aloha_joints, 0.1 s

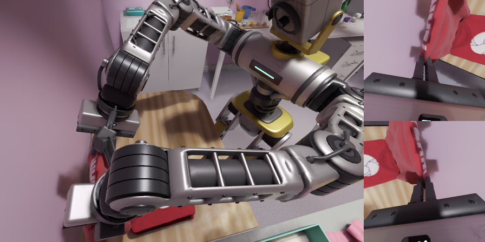R joints 120 4 -121 59 104 -65 -21, 639 -49 1092, 52 -5 -85, 81 -30 51, 7. L joints 102 10 -87 38 -85 72 -84, 688 85 1092, 44 -26 -86, -81 30 -51, 6. Torso joints 392. Base. Camera 605 215 1455, -39 -49 -78, -82 57 5
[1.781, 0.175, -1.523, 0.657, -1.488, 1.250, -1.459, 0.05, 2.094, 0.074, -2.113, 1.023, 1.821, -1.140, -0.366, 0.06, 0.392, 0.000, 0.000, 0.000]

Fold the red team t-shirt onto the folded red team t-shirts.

[1.757, 0.206, -1.532, 0.718, -1.508, 1.202, -1.432, 0.04, 2.079, 0.078, -2.127, 1.051, 1.786, -1.099, -0.326, 0.04, 0.392, 0.000, 0.000, 0.000]
